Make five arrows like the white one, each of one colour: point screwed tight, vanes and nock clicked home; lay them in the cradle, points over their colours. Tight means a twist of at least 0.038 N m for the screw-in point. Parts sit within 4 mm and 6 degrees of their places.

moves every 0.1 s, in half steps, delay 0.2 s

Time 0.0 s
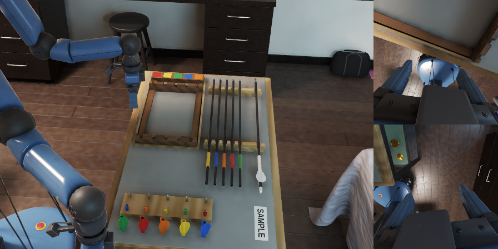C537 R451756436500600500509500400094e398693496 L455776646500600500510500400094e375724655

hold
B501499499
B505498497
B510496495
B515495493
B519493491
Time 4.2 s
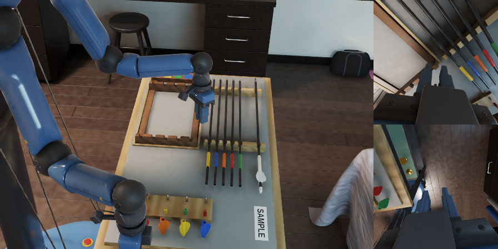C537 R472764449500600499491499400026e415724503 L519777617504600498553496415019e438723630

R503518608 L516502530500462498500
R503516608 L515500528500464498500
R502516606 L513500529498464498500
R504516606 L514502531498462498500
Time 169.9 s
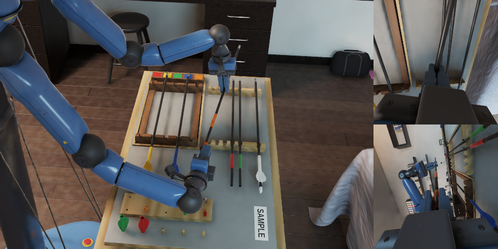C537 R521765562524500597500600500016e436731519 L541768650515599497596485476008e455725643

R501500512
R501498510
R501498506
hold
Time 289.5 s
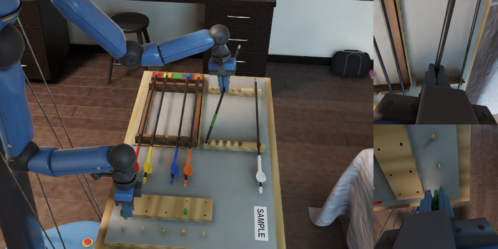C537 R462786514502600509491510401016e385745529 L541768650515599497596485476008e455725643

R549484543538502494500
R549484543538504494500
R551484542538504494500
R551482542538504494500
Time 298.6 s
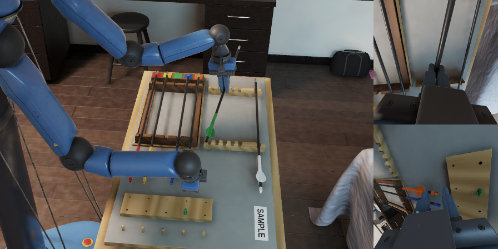C537 R511783542511583555490556418028e426737522 L541768650515599496596485476008e455725643

R484518464462496506500
R484516464464496504500
R486516463464496504500
R486514467466498506500
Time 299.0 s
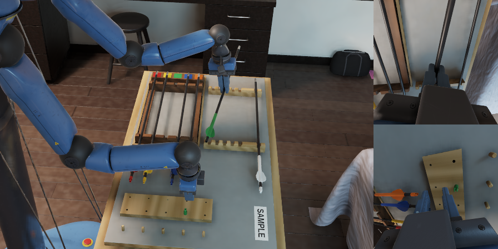C537 R507788532504596526490526404028e425737525 L541768650515599496596485476008e455725643

R489510475476498505500
R494504485486498502500
R497502492492500501500
hold
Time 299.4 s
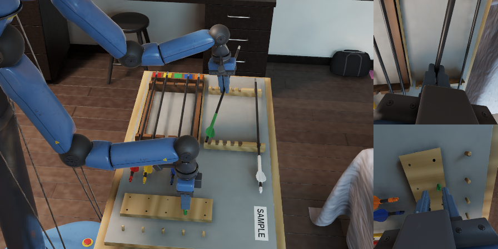C537 R504791525500600503492503400028e424738527 L541768650515599496596485476008e455725643

hold
hold
R500506502
R500514502
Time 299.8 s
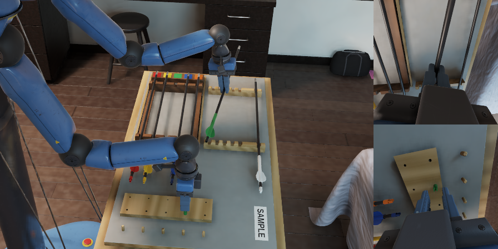C537 R504791524500600500492500400028e424738527 L541768650515599496596485476008e455725643

R500524500
R500530500
R500530500
R500524500
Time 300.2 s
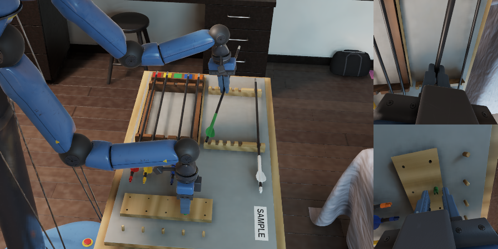C537 R504794525500600500492500400028e424738527 L541768650515599496596485476008e455725643

R500514500
R500506500
hold
hold
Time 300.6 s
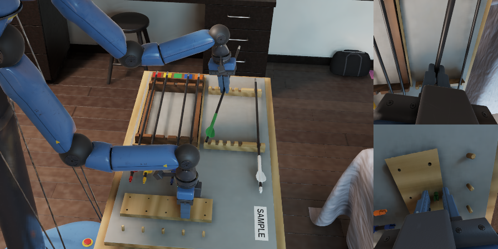C537 R504800525500600500492500400028e425738527 L541768650515599496596485476008e455725643

R500500500500500500472
hold
hold
hold
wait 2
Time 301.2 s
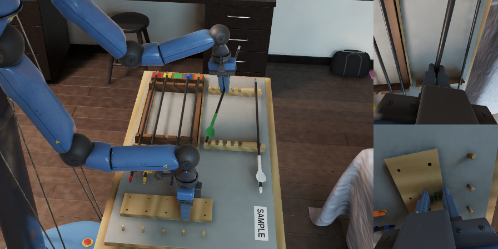C537 R504800525500600500492500400021e425738527 L541768650515599496596485476008e455725643

hold
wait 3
R498492500
R498484500
R500476504504500500500
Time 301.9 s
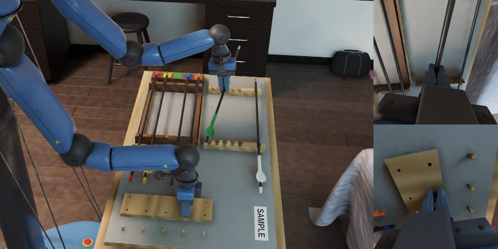C537 R504800525500600500492500400009e425738527 L541768650515599496596485476008e455725643

R503470508508500499500
R504470514516502498500
R507474523526502495500
R509478529534502494500
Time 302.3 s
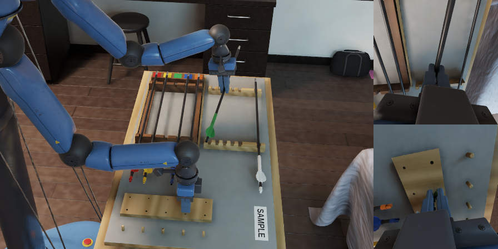C537 R505795525500600503492503400009e424738527 L541768650515599496596485476008e455725643

R512478533538502494500
R512478533538504496500
R510478533538504496500
R512478533538504494500
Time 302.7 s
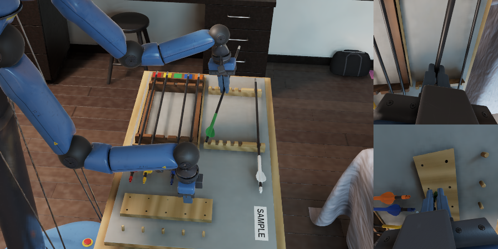C537 R506790531504597522491523403009e424738525 L541768650515599496596485476008e455725643

R512476533538502494500
R512476533538502494500
R510476533538504494500
R510474531538504494500
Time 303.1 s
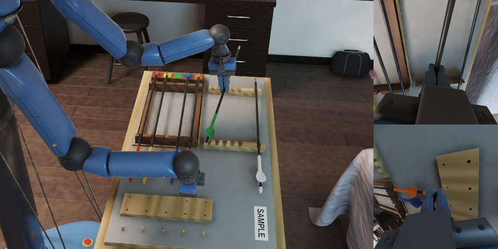C537 R509785539510585552490553416009e425737522 L541768650515599496596485476008e455725643

R512474531538502494500
R512474531538502494500
R512474531538504496500
R511474529538504496500
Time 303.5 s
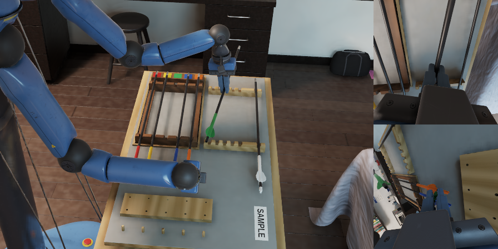C537 R512779546515566573492575434009e425737520 L541768650515599496596485476008e455725643

R511472527538504494500
R509472527538502494500
R509472527538502494500
R509472527538504494500
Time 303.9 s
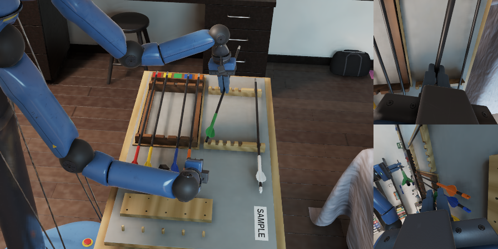C537 R514774552519545587493589455009e427736519 L541768650515599496596485476008e455725643

R509472527536504494500
R509476525532502496500
R509480523526502497500
R507486523518502498500
